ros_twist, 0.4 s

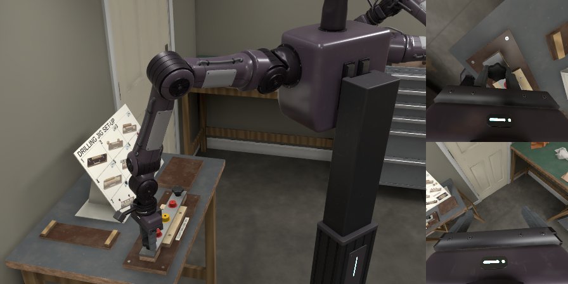R 362 -412 516, 71 24 -66, 26 -96 -7, 110. L 146 582 73, 0 0 -100, 99 11 0, 36. Base. Camera -833 950 968, 75 -46 -47, -53 -85 -1

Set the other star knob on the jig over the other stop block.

right_twist: {linear: {x: 0.000, y: 0.000, z: 0.000}, angular: {x: 0.00, y: 0.00, z: 0.00}}
right_gripper: {position: 0.110}
left_twist: {linear: {x: 0.001, y: 0.000, z: 0.000}, angular: {x: 0.00, y: 0.00, z: -0.46}}
left_gripper: {position: 0.056}
cmd_vel: {linear: {x: 0.000, y: 0.000}, angular: {z: 0.000}}
